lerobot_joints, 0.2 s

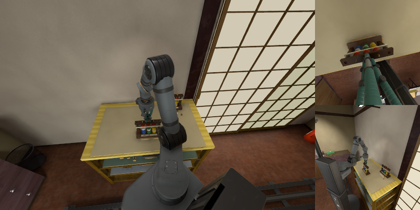R joints 46 -34 18 128 -10 40 -17, 446 -173 200, 0 0 -100, -9 -100 0, 15. Torso joints 829. Base. Camera 2 115 866, 54 -46 -70, -65 -76 0
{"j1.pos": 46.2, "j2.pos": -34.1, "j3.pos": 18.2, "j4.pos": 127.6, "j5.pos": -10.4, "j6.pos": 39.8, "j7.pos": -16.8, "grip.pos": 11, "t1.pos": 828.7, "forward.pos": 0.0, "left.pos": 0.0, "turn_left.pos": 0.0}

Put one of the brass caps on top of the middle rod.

{"j1.pos": 46.2, "j2.pos": -34.1, "j3.pos": 18.7, "j4.pos": 127.6, "j5.pos": -10.2, "j6.pos": 39.0, "j7.pos": -16.6, "grip.pos": 0, "t1.pos": 828.7, "forward.pos": 0.0, "left.pos": 0.0, "turn_left.pos": 0.0}
